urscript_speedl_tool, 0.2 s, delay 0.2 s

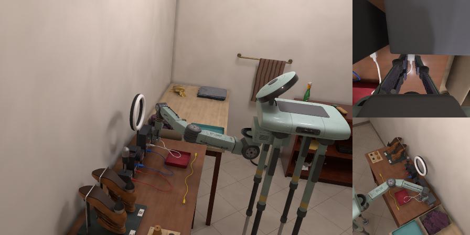R -55 1063 1925, -7 100 1, 17 0 99, 16. Base. Camera 1921, 3 42 91, 100 -8 0

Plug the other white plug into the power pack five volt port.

speedl(in_tool([0.020, 0.000, 0.001, -0.02, 0.09, 0.00]), a=5)
rq_move(255)
set_base([0.000, 0.000, 0.00])
